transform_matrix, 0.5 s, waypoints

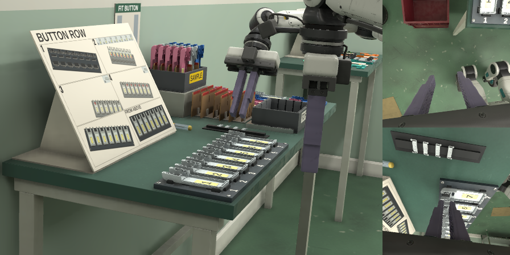R 500 -252 76, 12 57 -81, -98 21 0, 13. L 327 297 122, 0 0 -100, 0 -100 0, 51. Base. Camera 346 1271 379, 17 -96 -22, -98 -19 6
right matrix: -0.170 -0.978 0.121 0.500 -0.797 0.208 0.567 -0.252 -0.580 0.000 -0.815 0.076; gripper: 0.013
left matrix: 1.000 0.004 -0.003 0.327 0.004 -1.000 -0.002 0.297 -0.003 0.002 -1.000 0.122; gripper: 0.051
base: 0.000 0.000 0.000

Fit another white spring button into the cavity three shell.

right matrix: -0.174 -0.977 0.119 0.488 -0.801 0.211 0.561 -0.340 -0.573 0.002 -0.819 0.051
left matrix: 1.000 -0.006 -0.001 0.327 -0.006 -1.000 -0.001 0.297 -0.001 0.001 -1.000 0.122
